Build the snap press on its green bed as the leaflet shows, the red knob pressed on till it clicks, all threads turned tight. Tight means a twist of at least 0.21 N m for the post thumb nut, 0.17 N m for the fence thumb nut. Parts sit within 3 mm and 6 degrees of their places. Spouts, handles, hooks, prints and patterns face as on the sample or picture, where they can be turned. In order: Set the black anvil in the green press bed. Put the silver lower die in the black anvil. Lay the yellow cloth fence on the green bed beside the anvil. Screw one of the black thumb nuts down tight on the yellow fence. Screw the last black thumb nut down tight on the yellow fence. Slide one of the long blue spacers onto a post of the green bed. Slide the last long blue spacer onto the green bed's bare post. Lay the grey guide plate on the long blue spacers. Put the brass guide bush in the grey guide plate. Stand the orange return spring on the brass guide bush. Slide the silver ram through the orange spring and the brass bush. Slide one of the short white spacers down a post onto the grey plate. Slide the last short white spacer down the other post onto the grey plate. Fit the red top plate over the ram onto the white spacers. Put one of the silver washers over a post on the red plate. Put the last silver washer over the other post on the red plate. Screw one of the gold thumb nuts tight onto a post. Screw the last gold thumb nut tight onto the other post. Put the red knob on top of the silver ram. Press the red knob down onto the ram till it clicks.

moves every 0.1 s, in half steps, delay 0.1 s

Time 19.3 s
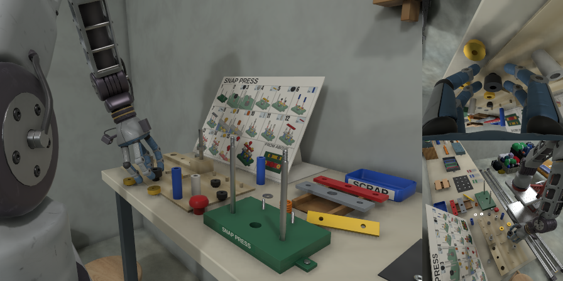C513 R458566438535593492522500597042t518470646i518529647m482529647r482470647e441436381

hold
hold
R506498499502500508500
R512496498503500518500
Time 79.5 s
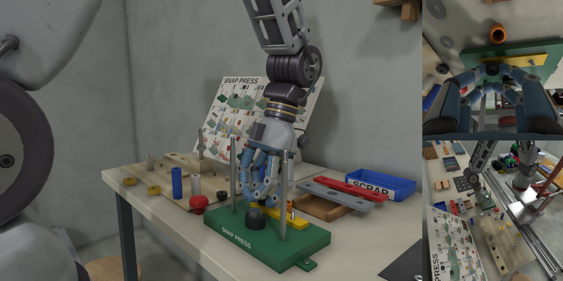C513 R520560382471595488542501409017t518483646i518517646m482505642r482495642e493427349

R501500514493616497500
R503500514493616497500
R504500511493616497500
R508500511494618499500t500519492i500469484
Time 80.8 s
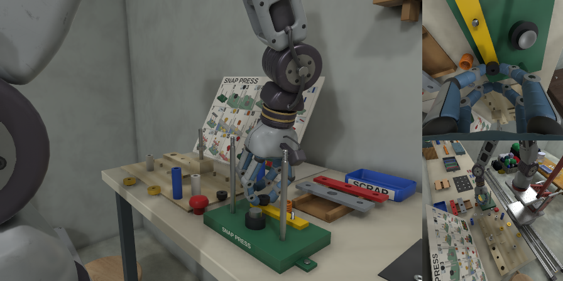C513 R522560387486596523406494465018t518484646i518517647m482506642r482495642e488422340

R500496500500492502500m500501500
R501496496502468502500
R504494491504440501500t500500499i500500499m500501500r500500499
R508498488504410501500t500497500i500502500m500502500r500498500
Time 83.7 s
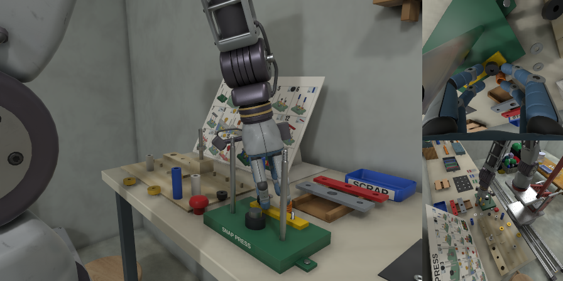C513 R527560383520598498503502600030t518477646i518523646m482523647r482477646e480420346

Rt500506500i500495500m500495500r500504500
Ri500495500m500495500r500505500
Rt500499500i500501500m500495500r500505500
hold
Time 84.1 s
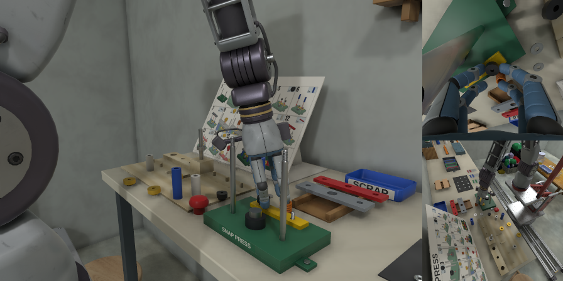C513 R527560383520598497503502600021t518481647i518519647m482517647r482482646e480420346

Rt500505498i500492497m500494497r500505498
Rt500514495i500481493m500484493r500515493
Rt500521492i500472487m500476487r500523488
Rt500521491i500471486m500479489r500521489
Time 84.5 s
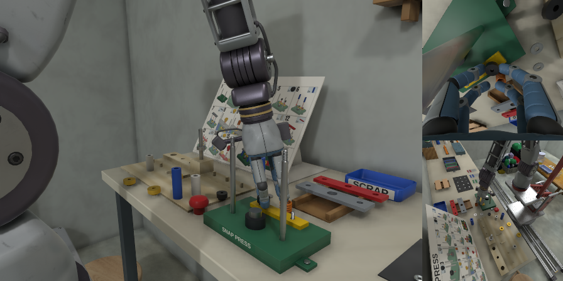C513 R527561383520598497503502600019t518482646i518517646m482509644r482490644e480420346

R500500498500514500500t500521491i500471486
R499498496498540498500
R499498494496572499500
R496498491496596499500
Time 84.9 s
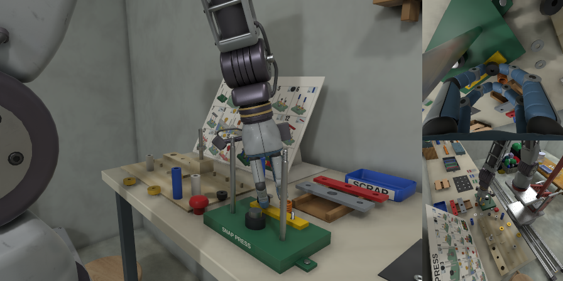C513 R527561383520598495515502599017t518484646i518517646m482505642r482494642e480420346

R494498491494612499500
R490498492493616497500
R489498494493618497500
R489498496494618499500
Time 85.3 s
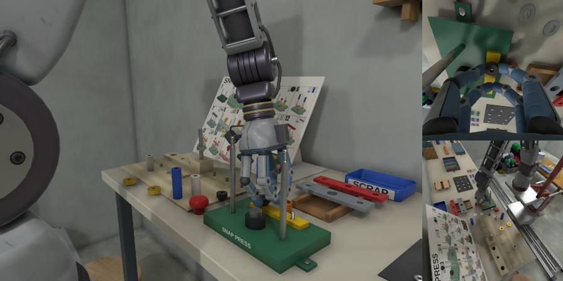C513 R526560380511597479576506564017t518483646i518516646m482505642r482494642e482423351

R487498498494618499500
R488498500494616499500
R486498503494616499500
R489500506494618499500
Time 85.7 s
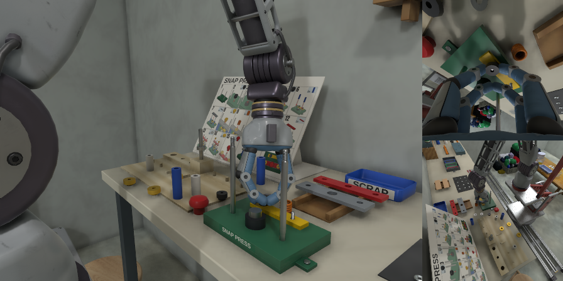C513 R523560379492596473599505489017t518483646i518516646m482505642r482494642e488426353

R489498508494618499500
R492500510494618499500
R494500511494616499500
R496500513493616497500
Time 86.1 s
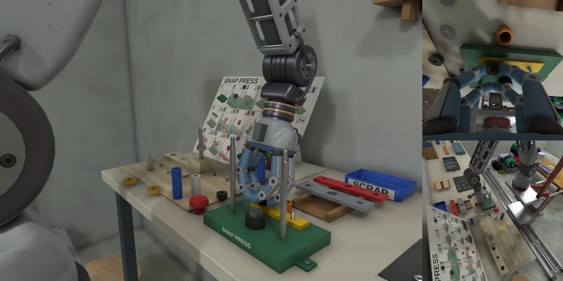C513 R520560381474595483560502420017t518484646i518517646m482505642r482494642e492428350

R499500515493616497500
R501500514494618499500
R503500514494618499500
R506500511494616499500
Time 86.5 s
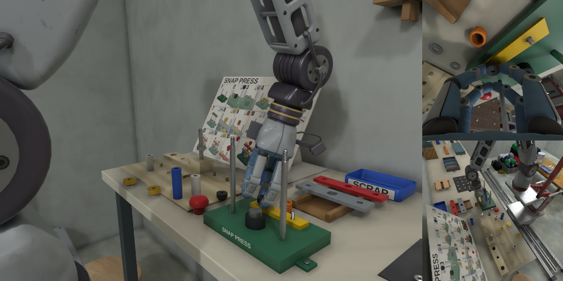C513 R520560384469595503483498402017t518484646i518517646m482505642r482494642e493426346

R508500511493616497500
R510500508492616500500
R507500507494592499500
R505500503498550500500i499469485
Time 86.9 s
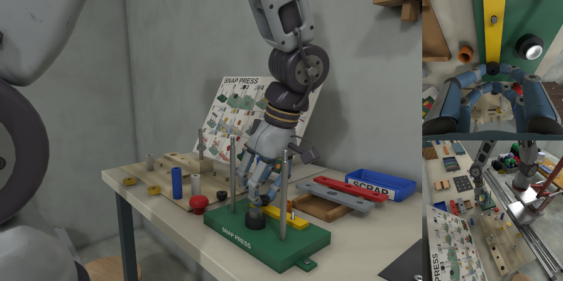C513 R522560387481596520417495445017t518484646i518517647m482505642r482494642e490423341

hold
hold
R498500500
Rt500515494i499476490m500487494r500513494
